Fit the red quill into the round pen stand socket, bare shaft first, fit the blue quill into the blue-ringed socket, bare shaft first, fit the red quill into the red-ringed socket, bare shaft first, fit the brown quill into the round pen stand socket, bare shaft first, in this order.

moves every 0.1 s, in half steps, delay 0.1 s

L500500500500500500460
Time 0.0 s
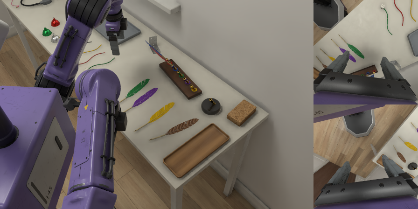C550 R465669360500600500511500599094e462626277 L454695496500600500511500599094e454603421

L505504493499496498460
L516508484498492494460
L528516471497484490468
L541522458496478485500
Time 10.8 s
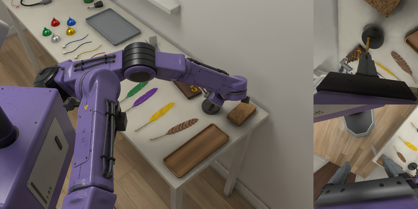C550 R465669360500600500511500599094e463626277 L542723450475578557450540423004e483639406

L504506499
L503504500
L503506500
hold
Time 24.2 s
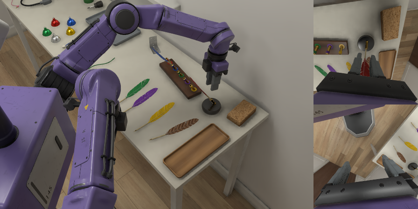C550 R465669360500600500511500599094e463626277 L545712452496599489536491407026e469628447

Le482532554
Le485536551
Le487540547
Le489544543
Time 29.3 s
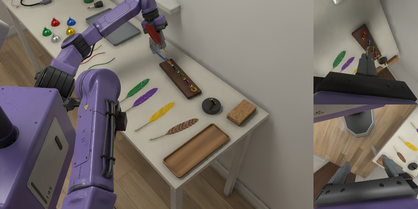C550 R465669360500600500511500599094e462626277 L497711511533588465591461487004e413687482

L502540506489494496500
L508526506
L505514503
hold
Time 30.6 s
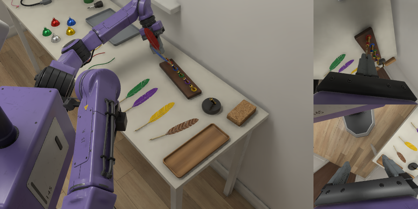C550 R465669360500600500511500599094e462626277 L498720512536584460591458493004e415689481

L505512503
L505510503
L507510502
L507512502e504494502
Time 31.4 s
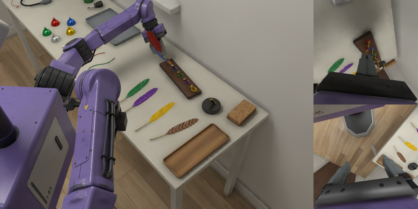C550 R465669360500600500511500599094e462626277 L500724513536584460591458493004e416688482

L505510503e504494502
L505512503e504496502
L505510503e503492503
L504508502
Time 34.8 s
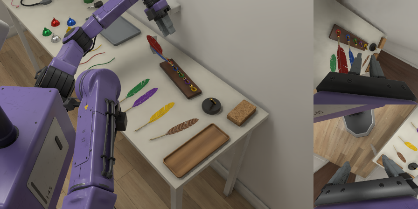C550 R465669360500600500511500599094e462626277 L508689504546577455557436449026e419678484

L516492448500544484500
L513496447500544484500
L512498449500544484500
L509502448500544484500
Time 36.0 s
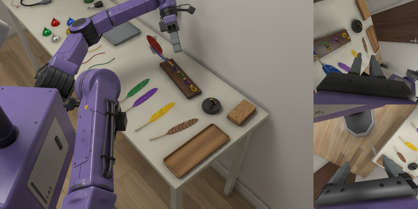C550 R465669360500600500511500599094e462626277 L514691476517569430483432429026e428667485

L502520452504542483500
L500520453504542483500
L501520455504542483500
L501520455504544483500
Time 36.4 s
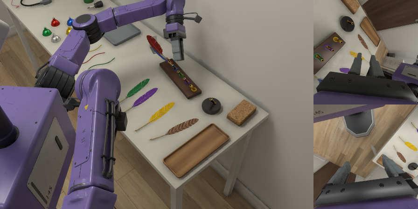C550 R465669360500600500511500599094e462626277 L514694468505570429458437435026e431663484

L501522455503544482500
L499522454503542482500
L497524456505542481500
L497524456505542481500
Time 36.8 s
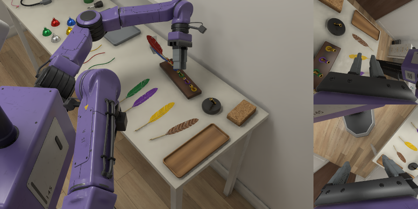C550 R465669360500600500511500599094e462626277 L514698460494572430435444448026e435660483

L498526457505542481500
L498526457503542482500
L495526457503542482500
L494528458503542482500
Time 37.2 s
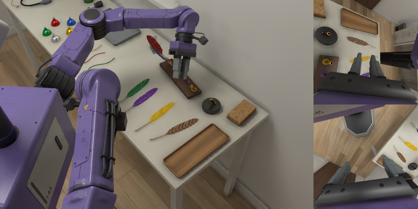C550 R465669360500600500511500599094e462626277 L514703452484575435418454467026e439657481

L494528458502540480500
L494528458502540480500
L492528460502542480500
L491528461502542480500
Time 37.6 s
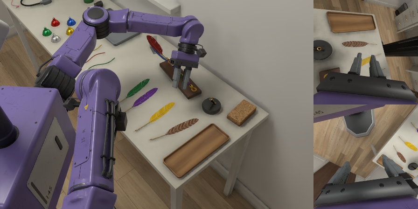C550 R465669360500600500511500599094e462626277 L513708445478578441407465489026e442655480

L491530461501542479500
L489528462499542480500
L489530462500542482500
L488530463500542482500
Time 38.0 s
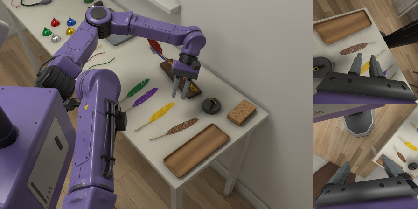C550 R465669360500600500511500599094e462626277 L511714438473581448404476514026e445654479

L486530462499542483500
L483530464497542484500
L482530466497544484500
L479530465497544484500
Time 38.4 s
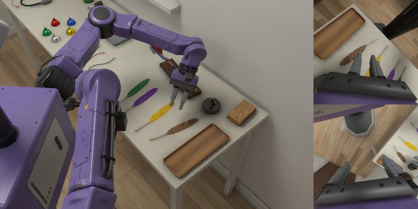C550 R465669360500600500511500599094e462626277 L508719431469584456409486539026e447653477

L479530465498544486500
L477528467498544486500
L474528469498544488500
L473528471498546491500
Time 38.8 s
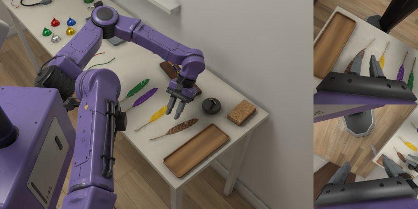C550 R465669360500600500511500599094e462626277 L505725425465587464422495563026e450653476

L471528472499546493500
L471528475499546493500
L470526476499544493500
L471524480499540496500
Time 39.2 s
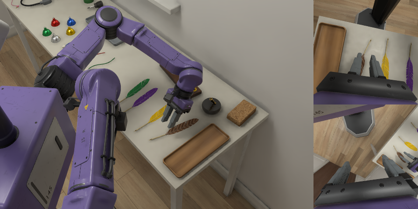C550 R465669360500600500511500599094e462626277 L499730420460588474443499582026e454652474

L476520484499534496500
L481516487500526497500
L487510490500516497500
L493504495500508500500
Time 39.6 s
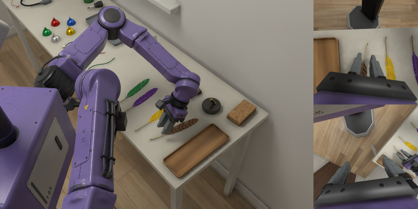C550 R465669360500600500511500599094e462626277 L495733417458589482461500592026e456651472

hold
L500500500
hold
hold
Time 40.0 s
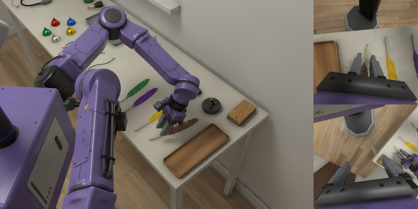C550 R465669360500600500511500599094e462626277 L495734417458589483463500593026e456651472

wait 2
L499502498
L499506498
L496510498
L496512498
L496514498
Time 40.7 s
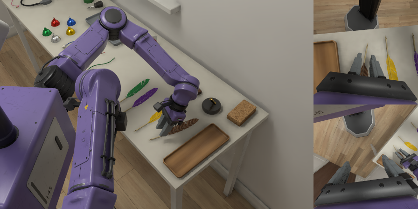C550 R465669360500600500511500599094e462626277 L494735416458589483463500593026e457651472

L499514498
L500514500
L500514500
L500514500
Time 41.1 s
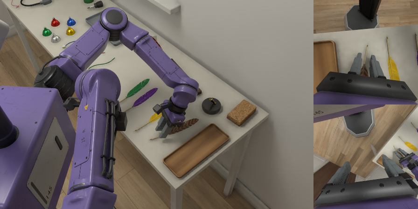C550 R465669360500600500511500599094e462626277 L494737416458589483463500593026e457652471

L500512500
L500510500
L500508500
L500508500
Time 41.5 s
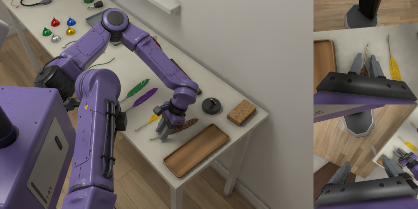C550 R465669360500600500511500599094e462626277 L494740416458589483463500593026e458653471

L500506500
L500506500
L500500500
hold
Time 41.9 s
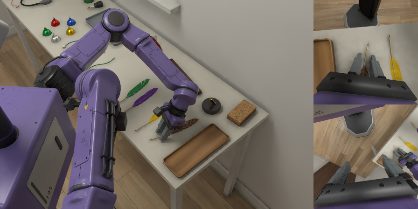C550 R465669360500600500511500599094e462626277 L494741416458589483463500593026e458653471

hold
hold
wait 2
L500500500500500500474
hold
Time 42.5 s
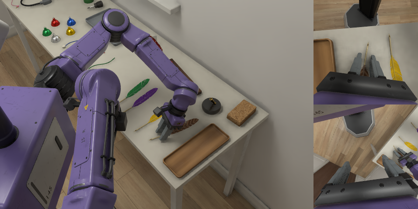C550 R465669360500600500511500599094e462626277 L494741416458589483463500593026e458653471

hold
hold
hold
hold
L499482498
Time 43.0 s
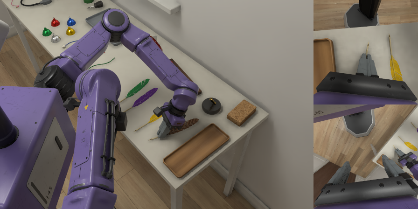C550 R465669360500600500511500599094e462626277 L494741416458589483463500593003e458653471

L500466500502500499500
L504452502505496496500
L509452505509492492500
L519462510515484487500
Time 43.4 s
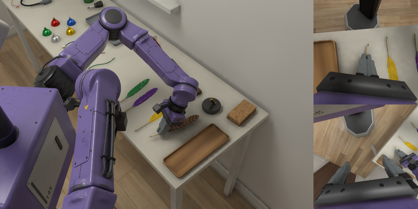C550 R465669360500600500511500599094e462626277 L495734417460590484461499592003e455651472

L527476514520476481500
L531488518523472478500
L532492520525472477500
L532490520525472477500
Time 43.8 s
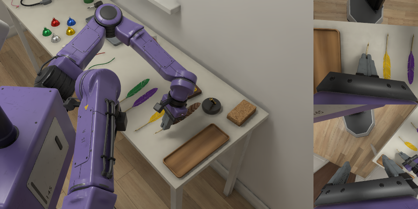C550 R465669360500600500511500599094e462626277 L500730420474596492447493584003e453649474

L532490520526472475500
L534488519526472475500
L534488522526472475500
L532488520525470477500
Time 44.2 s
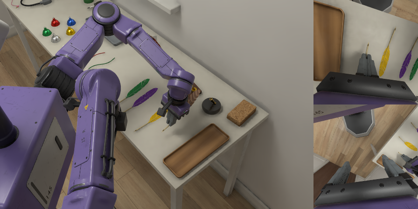C550 R465669360500600500511500599094e462626277 L506728423488599504432489572003e452647473

L531488521525470477500
L531488521525472477500
L532486523526472475500
L531486521526472475500
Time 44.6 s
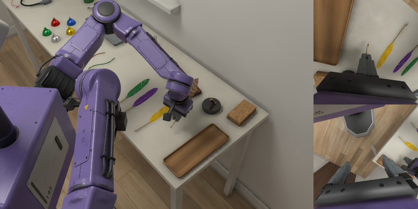C550 R465669360500600500511500599094e462626277 L511726427501598518418490557003e454644472

L531486521526472475500
L529486523525472477500
L529486523525470477500
L529484523526470475500
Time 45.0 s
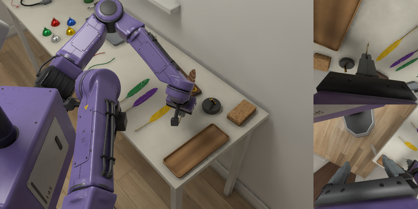C550 R465669360500600500511500599094e462626277 L516724431509594533409494542003e456641469

L529484523526472475500
L529484523526472475500
L528484521526472475500
L526484522526472475500
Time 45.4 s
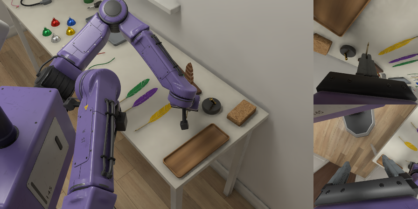C550 R465669360500600500511500599094e462626277 L522721436516584552403504522003e462637462

L526482522525472477500
L526482522525472477500
L525482521525470477500
L525484521526472475500
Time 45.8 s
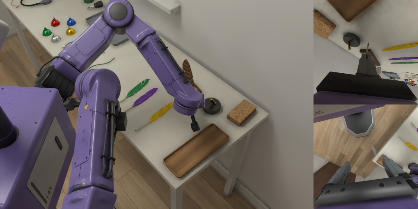C550 R465669360500600500511500599094e462626277 L527718440516573567402516506003e468634454

L525482521526472475500
L525482521526472475500
L525480521525472477500
L524482519525472477500
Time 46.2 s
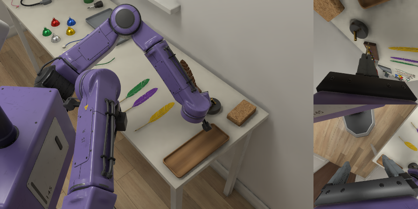C550 R465669360500600500511500599094e462626277 L531715443513559580405531492003e473634445

L523482518525472477500
L521486516523474478500
L523492515520478481500
L521508513515484487500
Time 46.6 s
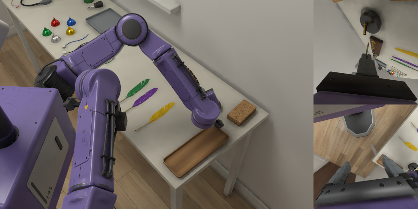C550 R465669360500600500511500599094e462626277 L535712447506545589412545483003e478636436

L522520511509490492500
L515520506
L510512502
hold
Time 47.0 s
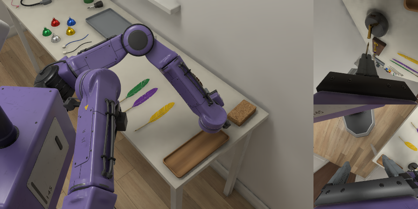C550 R465669360500600500511500599094e462626277 L538715448503541591415549481003e481640433

L500500500
hold
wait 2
L500502500502500499500
L502504499502498496500
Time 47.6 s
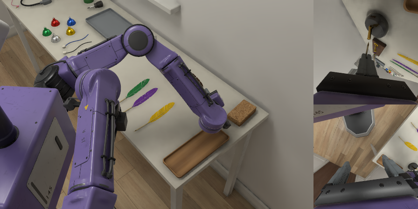C550 R465669360500600500511500599094e462626277 L538715448503541591415549481003e481640433

L503508500
L506510501
L507512502502500499500
L507512502
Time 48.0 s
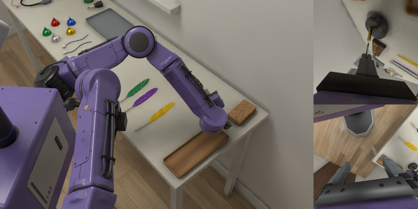C550 R465669360500600500511500599094e462626277 L539717448503540591416550481003e482642432

L507512502
L506512501
L506512501
L506512501
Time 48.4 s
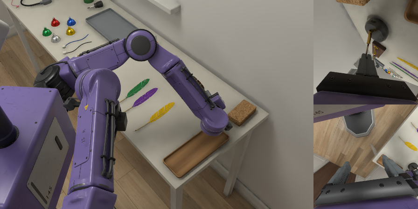C550 R465669360500600500511500599094e462626277 L540719448503540592416551481003e483644432

L507512502
L507512502
L507512502
L507512499
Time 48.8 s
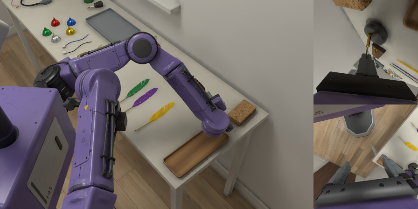C550 R465669360500600500511500599094e462626277 L541721449503540592416551481003e484646431

L506510501
L506508501
L503506500
L503504500
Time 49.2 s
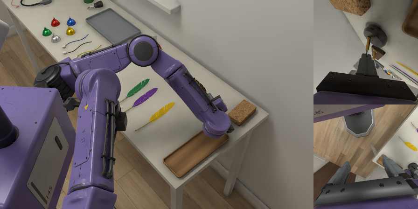C550 R465669360500600500511500599094e462626277 L543723449503540592416551481003e484648430

L503504500
L503504500
L503504500
L503506500
